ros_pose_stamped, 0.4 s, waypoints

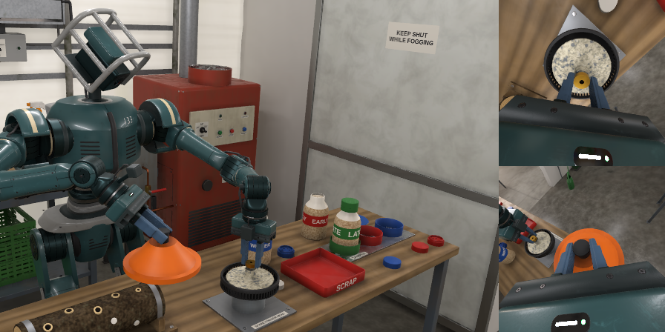R 628 -126 309, 60 54 -60, 67 -74 1, 28. L 590 174 140, 1 -1 -100, 92 40 1, 29. Base. Camera 1520 -683 797, -71 63 -30, 65 76 6
right_pose: {position: {x: 0.6277, y: -0.1256, z: 0.3088}, orientation: {x: -0.833, y: -0.324, z: -0.420, w: 0.159}}
right_gripper: {position: 0.0281}
left_pose: {position: {x: 0.5898, y: 0.1736, z: 0.1399}, orientation: {x: 0.549, y: 0.836, z: -0.001, w: 0.008}}
left_gripper: {position: 0.0287}
base: {forward: 0.0000, left: 0.0000, turn_left: 0.000}

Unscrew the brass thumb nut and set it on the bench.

right_pose: {position: {x: 0.6278, y: -0.1256, z: 0.3097}, orientation: {x: -0.832, y: -0.324, z: -0.420, w: 0.159}}
right_gripper: {position: 0.0000}
left_pose: {position: {x: 0.5889, y: 0.1731, z: 0.1410}, orientation: {x: 0.465, y: 0.885, z: -0.006, w: 0.005}}
left_gripper: {position: 0.0000}
base: {forward: 0.0000, left: 0.0002, turn_left: 0.000}
